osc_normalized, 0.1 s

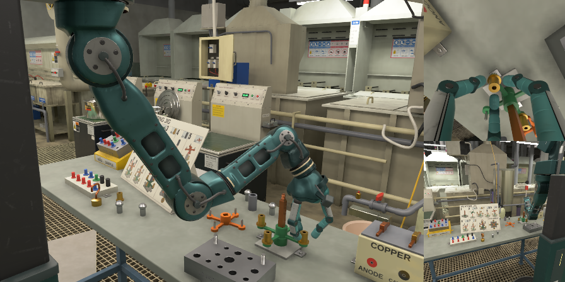R 498 -209 69, 0 0 -100, -46 89 0, 34, tips 0 -26 152, 22 13 152, -21 12 152. Base. Camera -225 -583 491, 70 68 -24, 70 -71 1

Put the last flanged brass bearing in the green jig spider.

[0.026, 0.021, 0.106, 0.010, -0.010, 0.014, 0.54, 0.000, 0.000, 0.000, 0.000, 0.000, 0.000, 0.000, 0.000, 0.000, 0.000, 0.000, 0.000]
